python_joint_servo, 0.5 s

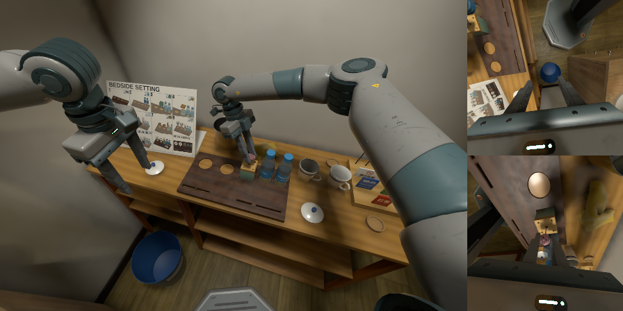R joints 92 12 -107 77 -77 99 16, 597 -100 128, -30 -32 -90, 73 -68 0, 25. L joints 96 50 -79 136 104 -98 156, 421 218 277, 0 0 -100, -93 36 0, 68. Torso joints 730. Base. Camera 136 -4 653, 67 -5 -74, -7 -100 0
right.servo_j([1.612, 0.206, -1.873, 1.343, -1.336, 1.723, 0.283])
right.gripper.move(0.025)
left.servo_j([1.678, 0.874, -1.378, 2.371, 1.816, -1.710, 2.722])
left.gripper.move(0.068)
torso.move(0.730)
base.move(0.000, 0.000, 0.000)

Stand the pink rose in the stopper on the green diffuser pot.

right.servo_j([1.610, 0.205, -1.873, 1.341, -1.340, 1.721, 0.283])
right.gripper.move(0.048)
